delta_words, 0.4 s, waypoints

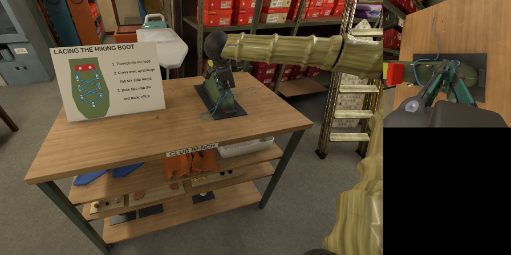R 163 350 728, 35 81 47, 4 49 -87, 5. Camera 471, 0 63 77, 100 0 0

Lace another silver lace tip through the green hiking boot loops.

R left 8 down 1 away 3 tipaway 1 ccw 8 tipright 1 close 5
